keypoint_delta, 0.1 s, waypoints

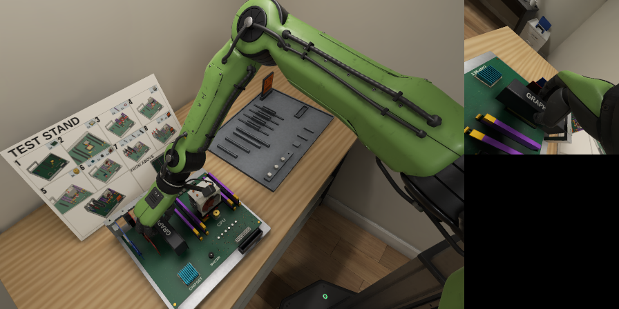R -188 639 291, -11 99 11, -72 0 -70, 26, tips 15 24 124, 24 65 125, 6 66 125, -10 43 56. Base. Camera 730, 0 78 63, 100 0 0

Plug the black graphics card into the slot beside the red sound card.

R510502508476501480498497501t503525493i499489497m500491496r500500500
